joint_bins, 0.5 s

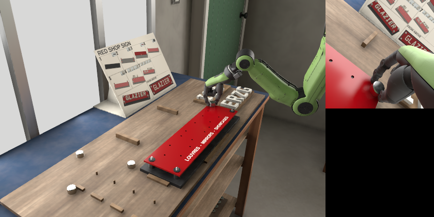R joints 5 9 123 -93 14, 475 -208 67, 0 0 -100, 98 -22 0, 0, tips 2 37 124, 28 59 125, 7 45 70, -10 41 62. Torso joints 739. Base. Camera 408 878 579, 22 -86 -45, -97 -25 1

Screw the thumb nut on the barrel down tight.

128 128 128 128 128 1 132 127 126 125 130 127 128 128 128 128 128 128 128 128 128 128
